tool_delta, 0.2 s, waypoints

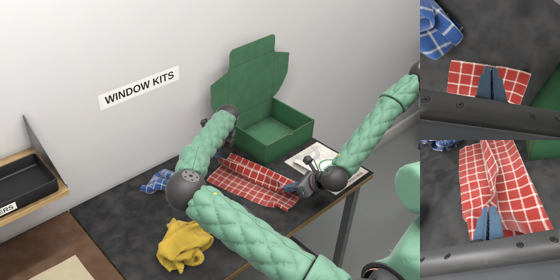R 268 1163 1276, -64 61 47, 59 0 81, 2. L 15 1153 1464, -17 98 12, 59 0 80, 1. Base. Camera 1223, -1 59 81, 100 2 0

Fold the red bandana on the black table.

R499498501500501500498 L499497502500500500499 B500500500
